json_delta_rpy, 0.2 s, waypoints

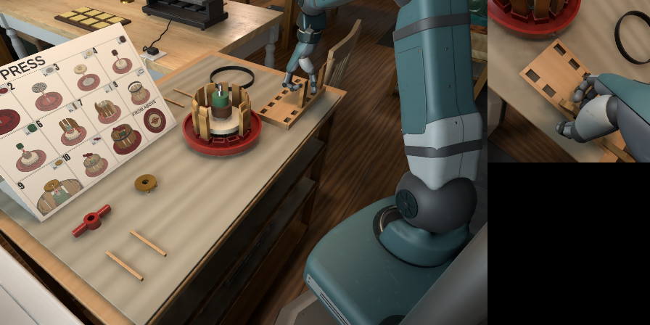R 521 -153 95, -55 -25 -80, 73 33 -60, 24, tips 16 40 124, 23 78 95, 4 80 100. Base. Camera -62 453 572, 61 -40 -68, -54 -84 0

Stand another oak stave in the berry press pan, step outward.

{"arm": {"position": {"x": -0.6, "y": -0.6, "z": -2.8}, "rotation": {"roll": -0.2, "pitch": -0.2, "yaw": 0.2}, "thumb": {"thumb_x": 0.2, "thumb_y": 0.8, "thumb_z": -0.4}, "index": {"index_x": 0.0, "index_y": -0.3, "index_z": 0.2}, "middle": {"middle_x": 0.1, "middle_y": -1.6, "middle_z": 0.3}}}
